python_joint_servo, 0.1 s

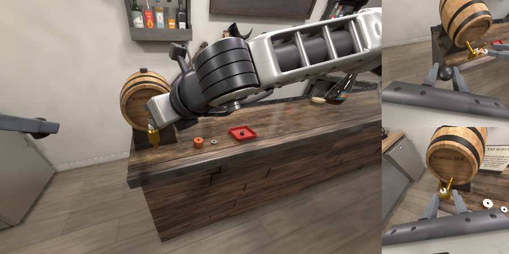R joints 128 39 -101 133 -113 61 80, 416 -32 196, 71 37 -59, 46 -89 0, 34. L joints 97 71 -58 136 -90 76 39, 391 181 226, 66 -37 -66, -50 -87 -1, 32. Torso joints 427. Base. Head -17 33. Camera 125 -25 351, 80 -24 -54, -29 -96 0
right.servo_j([2.233, 0.684, -1.770, 2.330, -1.975, 1.070, 1.400])
right.gripper.move(0.034)
left.servo_j([1.695, 1.247, -1.007, 2.369, -1.570, 1.329, 0.677])
left.gripper.move(0.032)
torso.move(0.427)
base.move(0.000, 0.000, 0.000)
head.move(-0.291, 0.575)

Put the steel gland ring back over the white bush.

right.servo_j([2.294, 0.822, -1.798, 2.388, -1.912, 1.103, 1.356])
left.servo_j([1.699, 1.242, -1.006, 2.367, -1.569, 1.334, 0.680])
left.gripper.move(0.023)
torso.move(0.426)
